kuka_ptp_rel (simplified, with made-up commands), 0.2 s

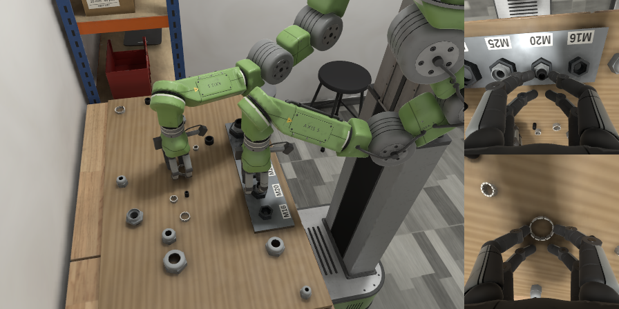R joints -24 16 45 38 138 122 60, 555 12 27, 0 0 -100, -21 98 0, 35, tips 18 -25 147, 18 26 147, -18 17 145, -18 -18 145. L joints -12 -47 77 81 58 -145 -25, 367 134 66, 0 -1 -100, 8 100 -1, 21, tips 18 18 146, 18 -19 145, -18 -14 145, -18 14 145. Torso joints 766. Base. Camera 547 740 832, -14 -68 -72, -98 19 1

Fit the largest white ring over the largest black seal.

R: PTP_REL {A1 0.01, A2 -0.21, A3 0.90, A4 0.02, A5 -0.65, A6 1.09, A7 -0.66}
R: GRIP(20.4)
L: PTP_REL {A1 0.16, A2 -0.09, A3 0.19, A4 -0.01, A5 0.13, A6 -0.16, A7 -0.03}
L: GRIP(22.4)
L: SET_index({index_x 0.0, index_y 0.9, index_z 0.9})
L: SET_middle({middle_x 0.0, middle_y -1.3, middle_z 0.4})
L: SET_ring({ring_x 0.0, ring_y 0.9, ring_z 0.2})
